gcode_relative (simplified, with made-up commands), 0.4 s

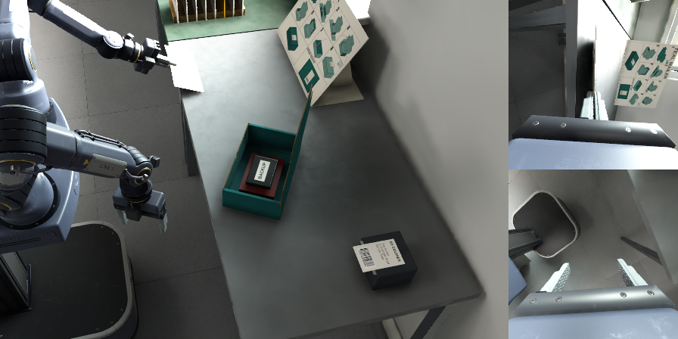R 332 -259 892, 0 0 -100, 87 -49 0, 89. L 509 431 798, 86 0 -50, 50 0 86, 2. Base. Camera 357 -1038 2037, 19 60 -78, 97 -25 4

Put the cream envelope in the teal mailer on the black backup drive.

T1 G91 G1 X0.0 Y0.1 Z0.0
T2 G91 G1 X10.0 Y-28.6 Z67.5 A-0.2 B0.0 C-1.4 S0.0
